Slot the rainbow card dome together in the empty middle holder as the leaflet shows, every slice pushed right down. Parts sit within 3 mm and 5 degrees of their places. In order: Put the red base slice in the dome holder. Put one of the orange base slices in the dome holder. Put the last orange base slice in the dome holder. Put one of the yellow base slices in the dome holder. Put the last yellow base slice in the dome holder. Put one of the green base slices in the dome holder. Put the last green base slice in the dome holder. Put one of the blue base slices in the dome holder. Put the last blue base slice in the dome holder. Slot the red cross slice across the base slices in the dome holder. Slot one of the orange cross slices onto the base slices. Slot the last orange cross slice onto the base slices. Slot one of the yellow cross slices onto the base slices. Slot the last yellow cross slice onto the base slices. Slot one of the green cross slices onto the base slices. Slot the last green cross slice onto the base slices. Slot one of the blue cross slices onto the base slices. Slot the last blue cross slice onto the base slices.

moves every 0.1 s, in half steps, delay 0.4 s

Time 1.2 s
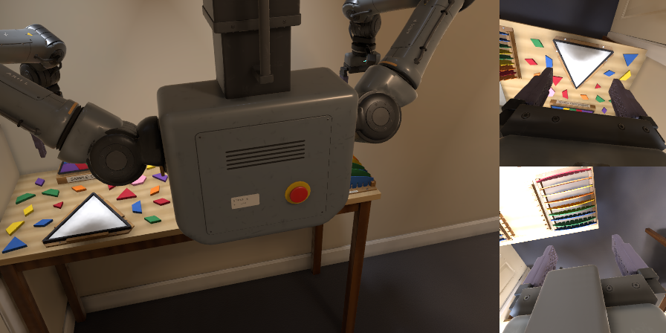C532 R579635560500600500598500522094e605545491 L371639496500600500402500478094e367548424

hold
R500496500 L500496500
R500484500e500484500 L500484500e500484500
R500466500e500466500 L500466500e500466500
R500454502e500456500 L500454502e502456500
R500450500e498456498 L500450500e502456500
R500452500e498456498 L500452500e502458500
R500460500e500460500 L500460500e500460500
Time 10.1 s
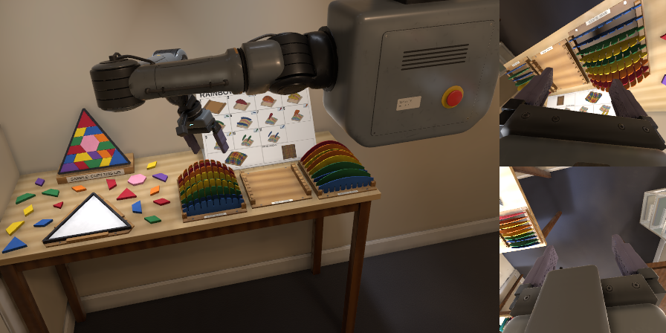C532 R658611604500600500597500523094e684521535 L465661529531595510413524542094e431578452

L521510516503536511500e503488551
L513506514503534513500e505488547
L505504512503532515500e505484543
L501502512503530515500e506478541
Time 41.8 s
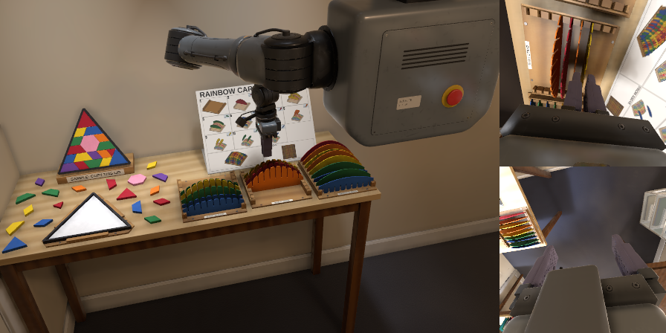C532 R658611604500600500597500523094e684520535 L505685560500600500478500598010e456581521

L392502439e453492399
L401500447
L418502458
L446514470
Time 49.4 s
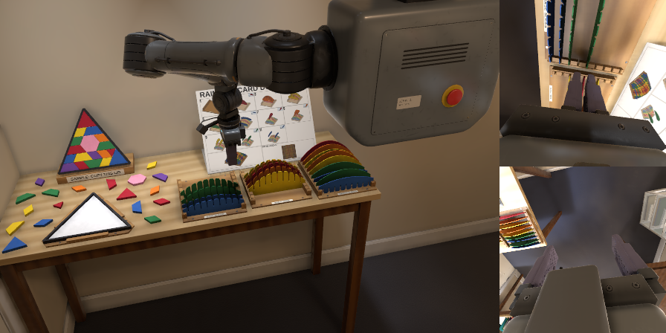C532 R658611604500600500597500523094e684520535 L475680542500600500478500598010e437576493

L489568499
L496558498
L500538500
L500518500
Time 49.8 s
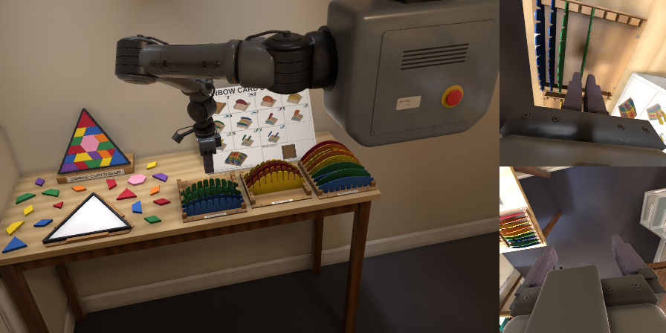C532 R658611604500600500597500523094e684521535 L459689541500600500478500598010e434576485

hold
L500502500
hold
hold
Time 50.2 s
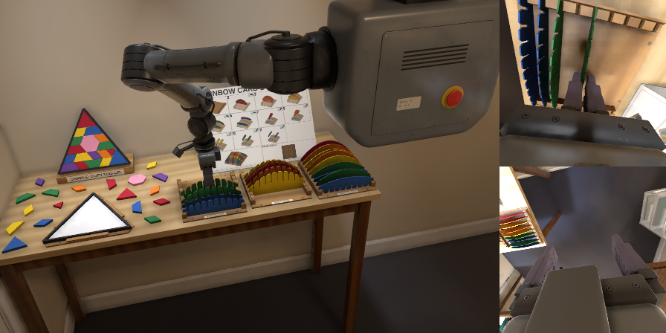C532 R658611604500600500597500523094e684521535 L458699541500600500478500598010e436582489

L500498500500500500490
hold
hold
hold
hold
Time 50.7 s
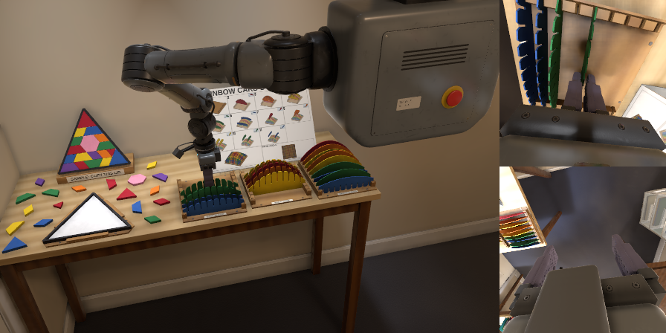C532 R658611604500600500597500523094e684521535 L458700541500600500478500598010e436582489

hold
L500492500
L499480502
L499454502
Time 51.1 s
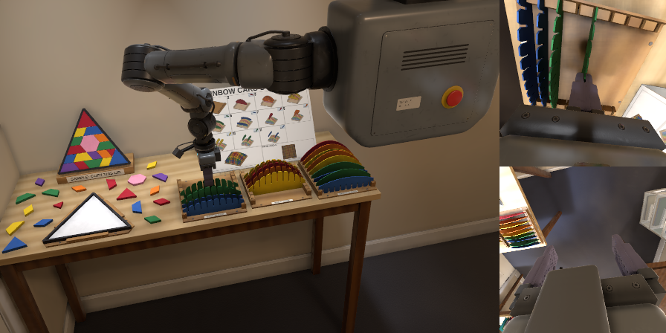C532 R658611604500600500597500523094e684521535 L458700541500600500478500598002e436582489

L501430503
L512416506
L529416513e498466499
L555430529e507470531
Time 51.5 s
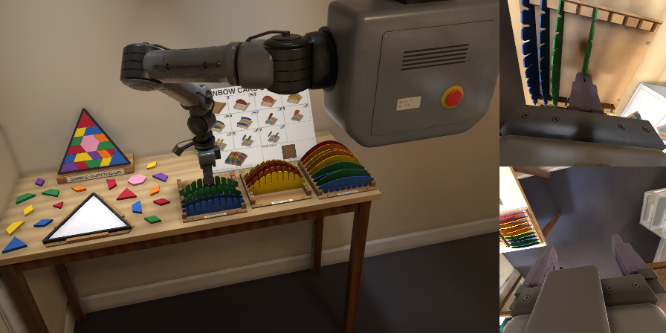C532 R658611604500600500597500523094e684521535 L458696541500600500478500598001e436581488

L577450542e519478559
L594474549
L603490553
L606500552
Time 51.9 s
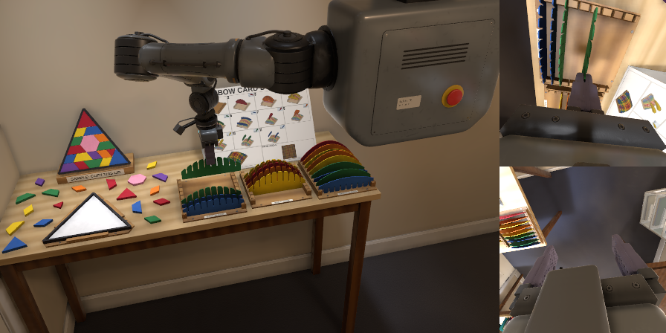C532 R658611604500600500597500523094e684520535 L463678543500600501478500598001e434575484

L605502554
L597514552e563508587
L589528546
L568550533
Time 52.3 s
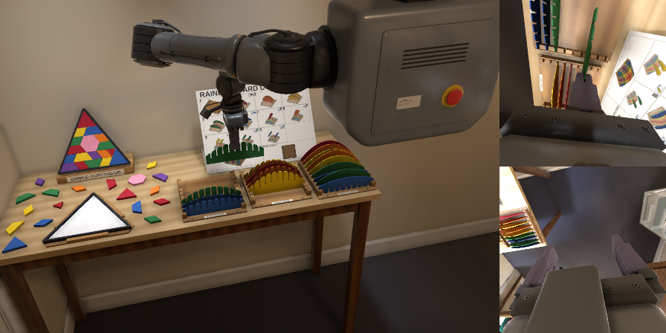C532 R658611604500600500597500523094e684520535 L484673554500600500478500598001e441572501

L546566524
L523564512
L509552505
L500534500
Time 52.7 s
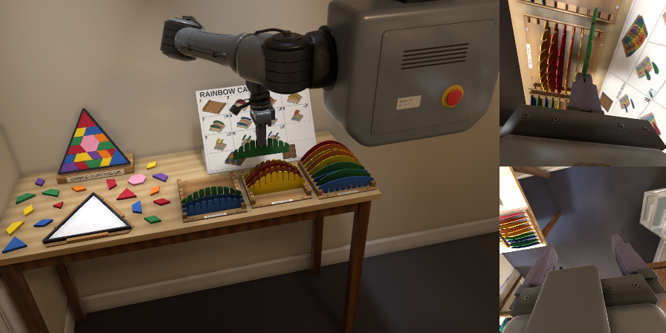C532 R658611604500600500597500523094e684520535 L502676564500600500478500598001e454575520

L500516500
L499504502
hold
hold
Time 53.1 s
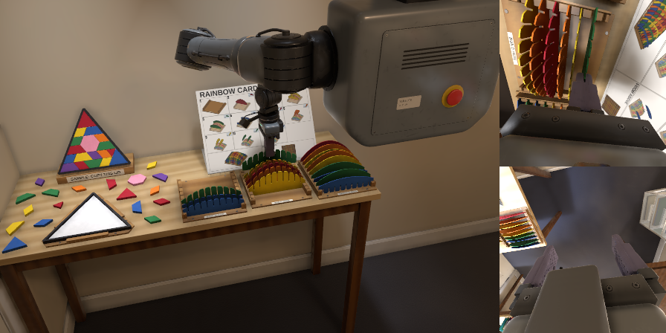C532 R658611604500600500597500523094e684520535 L509690568500600500478500598001e462584526

hold
L500504500
L500510500
L501520498
L500528500
L500528500e509510505
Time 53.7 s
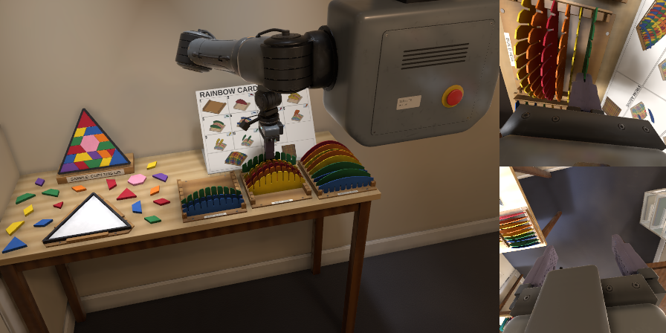C532 R658611604500600500597500523094e684520535 L509692568500600500478500598001e462585526

L500524500
L500516500
L500508500
L500502500
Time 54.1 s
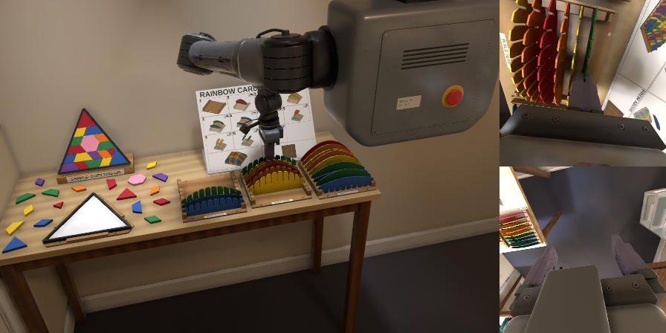C532 R658611604500600500597500523094e684520535 L509696568500600500478500598001e463587526

hold
hold
L500502500500500500510
L500502500500500500507
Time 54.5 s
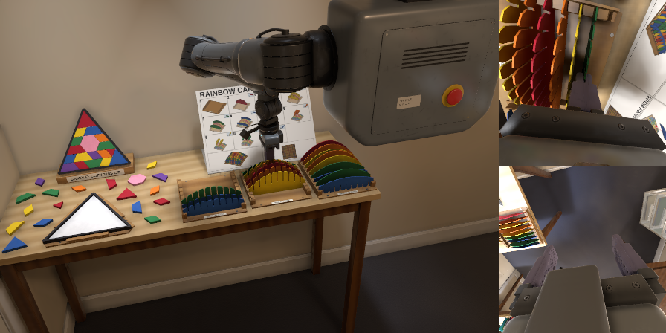C532 R658611604500600500597500523094e684520535 L509700568500600500478500598001e464589527

hold
hold
hold
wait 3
L500488500
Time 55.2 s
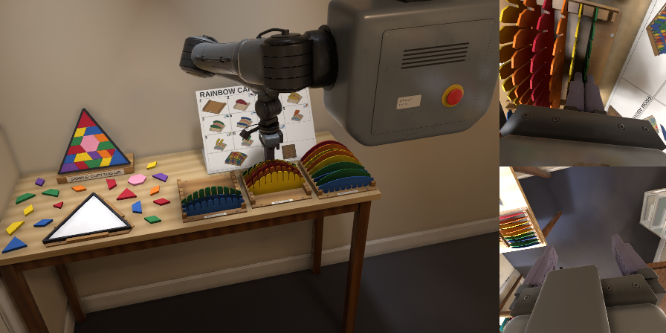C532 R658611604500600500597500523094e684520535 L509700568500600500478500598006e464589527

L500476500
L499456502
L498442499500500500504
L495448497
L488468489
L466486471
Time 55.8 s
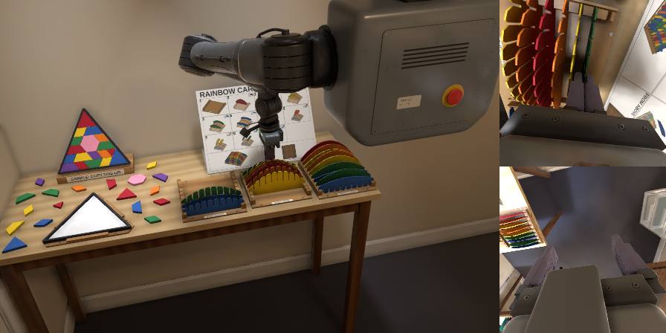C532 R658611604500600500597500523094e684520535 L509697568500600500478500598006e463587526

L443496454e453488455
L421500439e439486435
L410500431e432484418
L404502425
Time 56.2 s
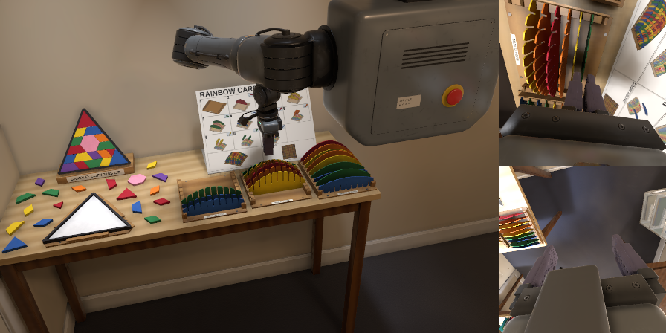C532 R658611604500600500597500523094e684520535 L508687567500600501478499598010e459582524

L404500425
L405500426
L409502428
L421502439
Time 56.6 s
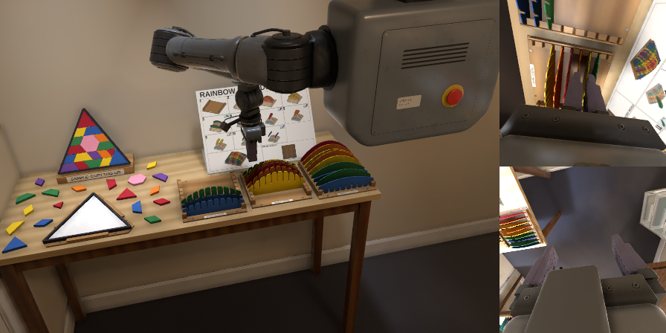C532 R658611604500600500597500523094e684520535 L492686554500600500478500598010e446579510

L439506453
L459522470
L478540482
L492552494e503512515
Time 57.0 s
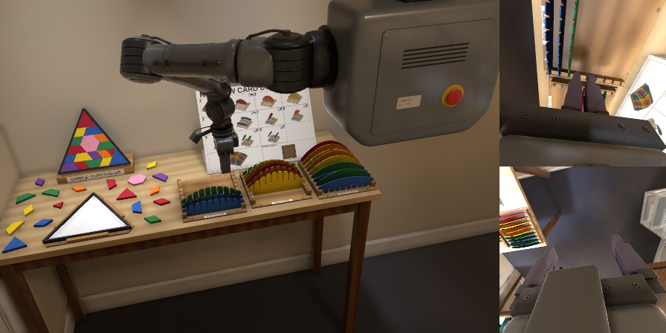C532 R658611604500600500597500523094e684520535 L471686538500600500478500598010e435577486

L498552499
L502536501
L502518501
L500506500
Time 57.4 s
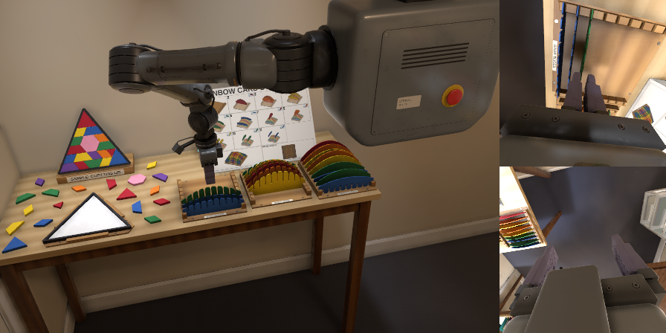C532 R658611604500600500597500523094e684520535 L461691530500600500478500598010e432579477

hold
L500500500
hold
L500500500500500500490
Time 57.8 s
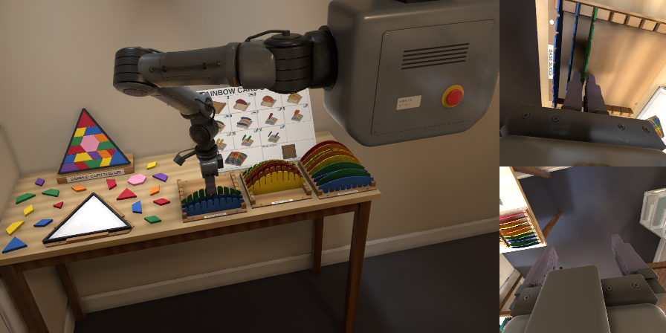C532 R658611604500600500597500523094e684520535 L461699530500600500478500598010e433581481

hold
hold
hold
hold
hold
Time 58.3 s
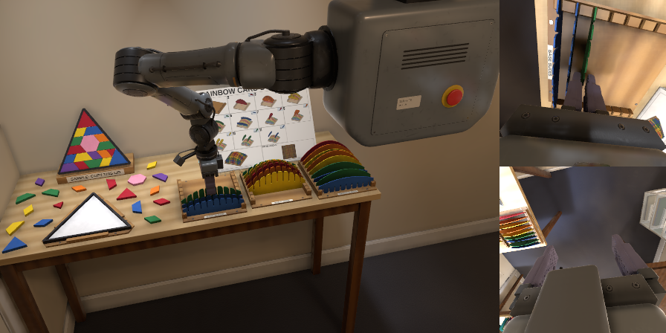C532 R658611604500600500597500523094e684520535 L461700530500600500478500598010e433581481

L499490502
L499476502
L499450502
L504428502
L519430503
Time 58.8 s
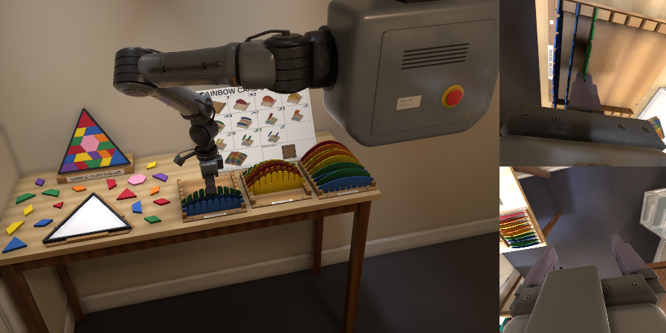C532 R658611604500600500597500523094e684520535 L461700530500600500478500598001e433581481

L538444504
L570466512
L597486517
L615498517
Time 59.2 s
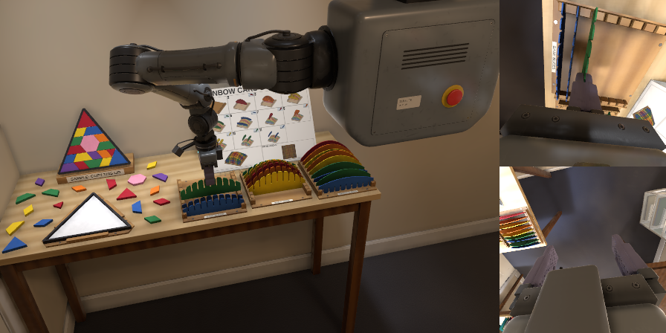C532 R658611604500600500597500523094e684520535 L461689530500600501478500598001e432578476

L621500518e538506605
L621500518e550504612
L617502518
L603514515
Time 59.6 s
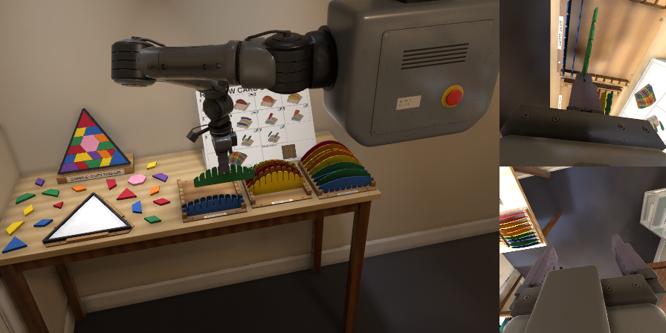C532 R658611604500600500597500523094e684520535 L472681532500600501478499598001e434577483

L584526512498500499500
L554538508
L529546506
L511536501
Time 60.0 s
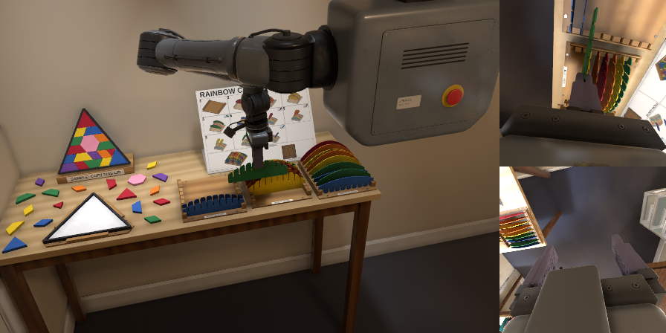C532 R658611604500600500597500523094e684520535 L499681536500600500478500598001e444579506

L503520499
L498508499
hold
hold
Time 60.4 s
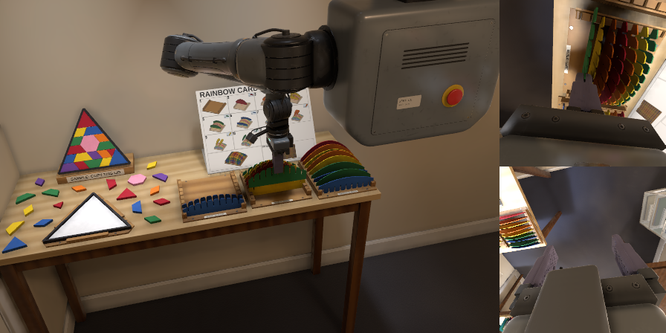C532 R658611604500600500597500523094e684520535 L515688538500600499478500598001e454586518

L500504500
L502512501
L502520501
L499526502
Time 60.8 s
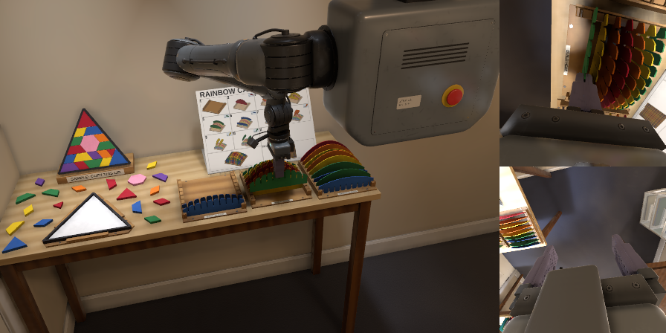C532 R658611604500600500597500523094e684520535 L516692538500600500478500598001e454587518

L498528499e505510503
L500524500
L500514500
L500508500
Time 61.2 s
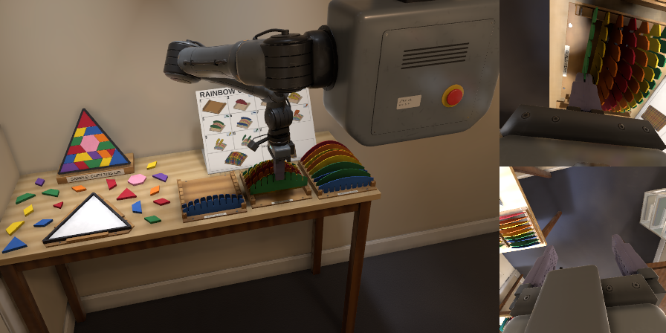C532 R658611604500600500597500523094e684520535 L516695538500600500478500598001e455589518

hold
hold
L500502500500500500510
L500502500500500500507
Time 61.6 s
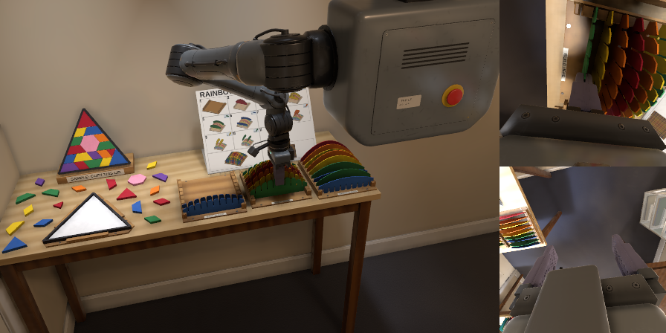C532 R658611604500600500597500523094e684520535 L516699538500600500478500598001e456591519

hold
hold
hold
hold
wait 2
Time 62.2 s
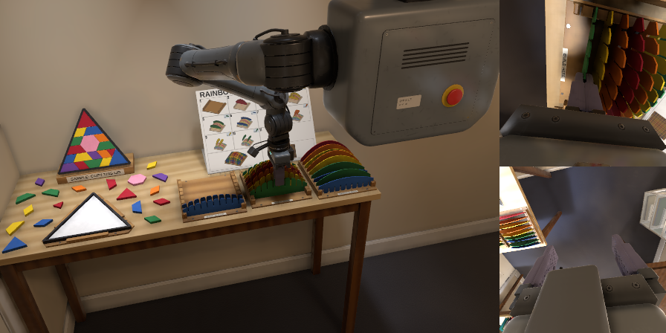C532 R658611604500600500597500523094e684520535 L516700538500600500478500598011e456591519

hold
hold
L500488500
L500474500
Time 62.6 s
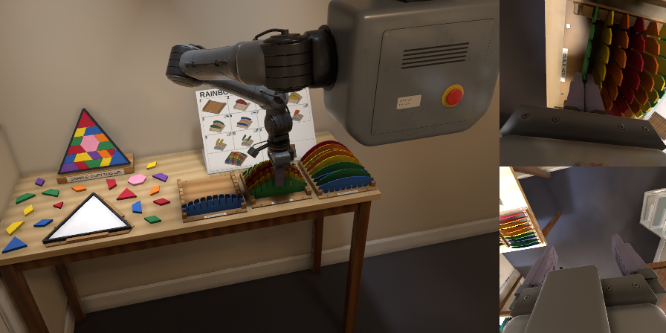C532 R658611604500600500597500523094e684520535 L516700538500600500478500598006e456592519

L500452500
L496434498500500500504
L486442497
L470462493
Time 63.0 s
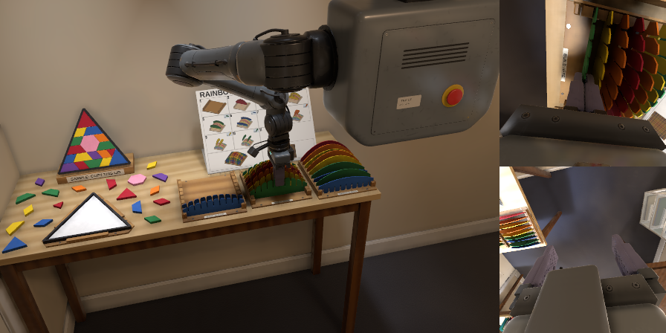C532 R658611604500600500597500523094e684520535 L516699538500600500478500598006e456591519

L440482485e458476451
L409494475e441476422
L388500469
L381500468
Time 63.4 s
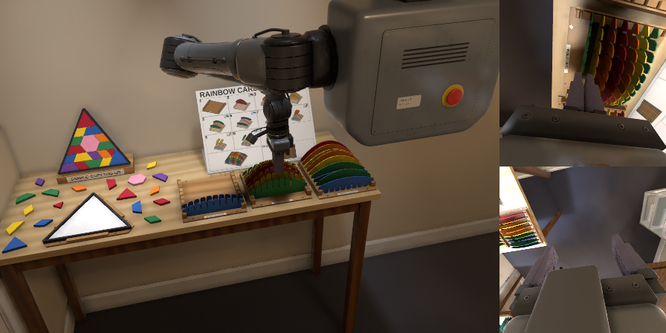C532 R658611604500600500597500523094e684520535 L515688538500600500478500598006e452584516

L379502469
L381502470
L395510473
L414522478e488496440
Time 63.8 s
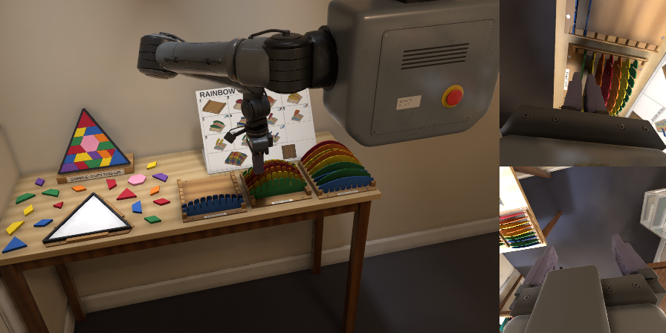C532 R658611604500600500597500523094e684520535 L496684533500600500478500598010e441580500

L445546485e496502478
L470566493
L488568496
L498558499
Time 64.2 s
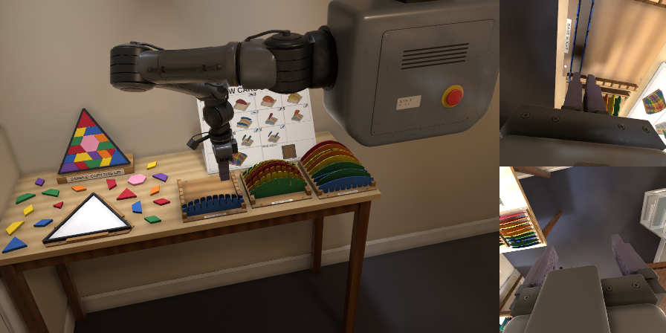C532 R658611604500600500597500523094e684520535 L470685526501600500478500598010e432578476

L500538500502500501500
L500518500
L500506500
L500502500
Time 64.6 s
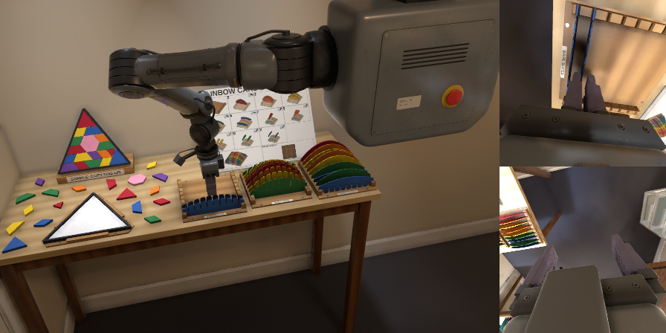C532 R658611604500600500597500523094e684520535 L462696524500600499478501598010e432581476

hold
hold
L500500500500500500490
hold
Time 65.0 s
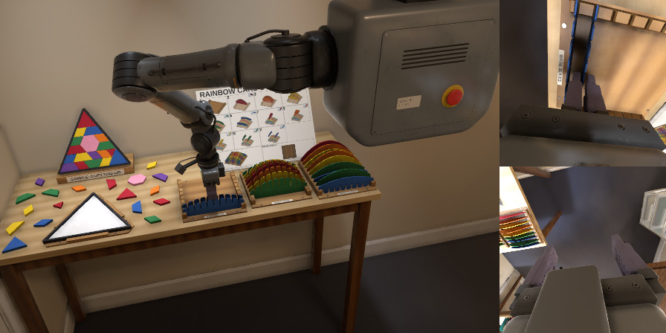C532 R658611604500600500597500523094e684520535 L462703524500600500478500598010e433583478

hold
hold
hold
hold
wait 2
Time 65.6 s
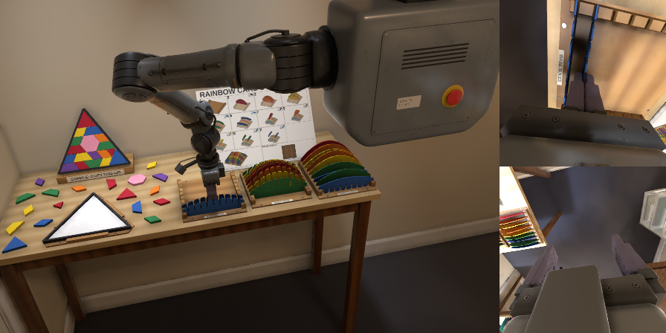C532 R658611604500600500597500523094e684520535 L462704524500600500478500598002e433583478

hold
hold
L498498504
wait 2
L500488504
L500474504
L500446504
L501418507
L516406517
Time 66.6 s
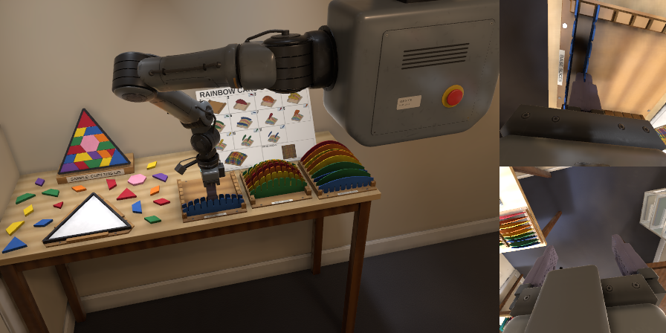C532 R658611604500600500597500523094e684520535 L462703524500600499478501598001e433583478

L534412534e500468518
L557432559e512474567
L574456579
L587480588
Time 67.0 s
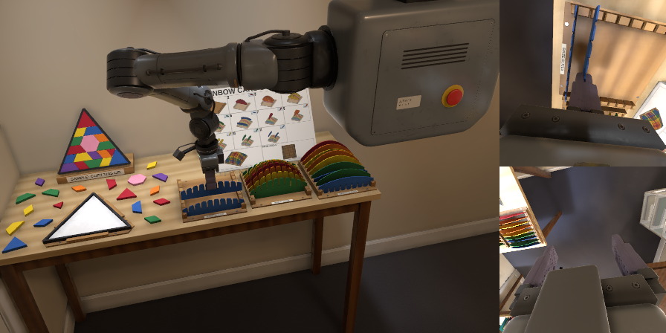C532 R658611604500600500597500523094e684520535 L462689525500600500478500598001e432579473

L590494592
L590500592
L590502592e567502609
L586508587e574506601
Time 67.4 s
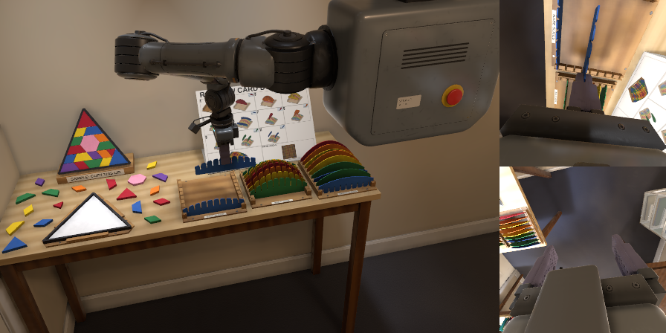C532 R658611604500600500597500523094e684520535 L476676540500600500478500598001e434574485

L578520581e575514586
L561546561
L541568544
L518574521
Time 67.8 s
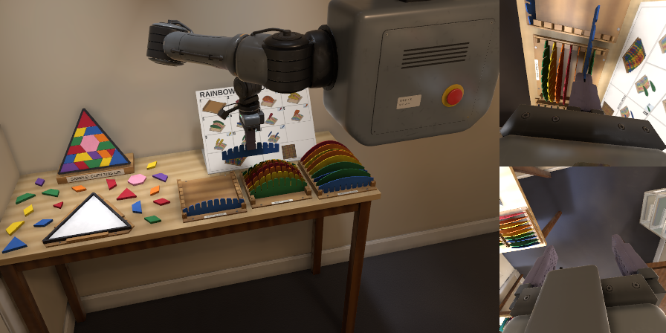C532 R658611604500600500597500523094e684520536 L496677560500600500478500598001e447575511

L505562507
L497540501
L498520499
L498508499
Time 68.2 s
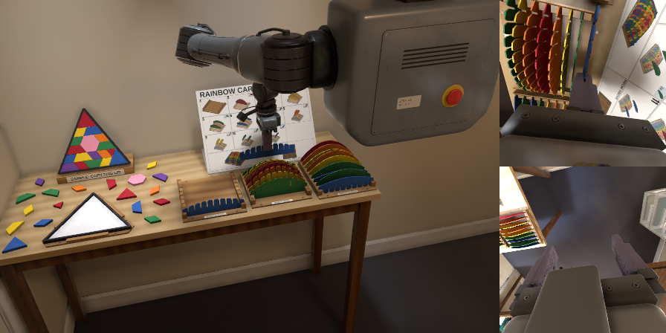C532 R658611604500600500597500523094e684520535 L508688572500600499478501598001e462581526

hold
hold
hold
L500504500
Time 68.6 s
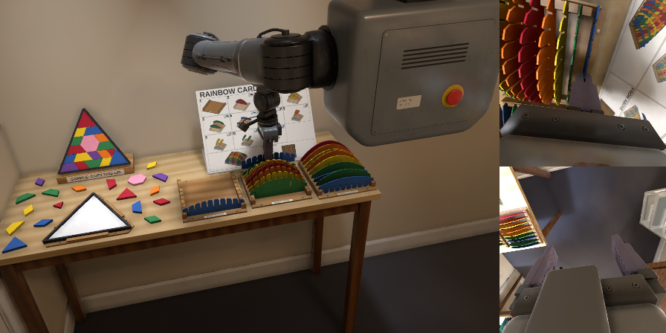C532 R658611604500600500597500523094e684520535 L508696573500600500478500598001e465587528

L500510500
L500520500
L500526500
L500526500
L500524500
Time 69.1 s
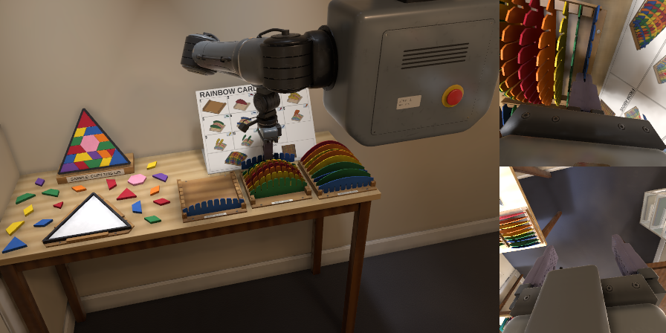C532 R658611604500600500597500523094e684520535 L508696573500600500478500598001e465588528

L502518501
L501508503
hold
hold
